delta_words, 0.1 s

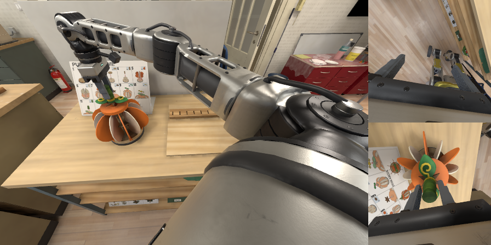R -302 262 427, 0 100 1, 14 0 -99, 38. L -345 201 -106, 0 100 0, 67 0 74, 110. Base. Head -48 45. Camera 503, 0 71 71, 100 0 0

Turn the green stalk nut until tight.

R left 1 down 1 away 1 ccw 19 L right 0 B500500500
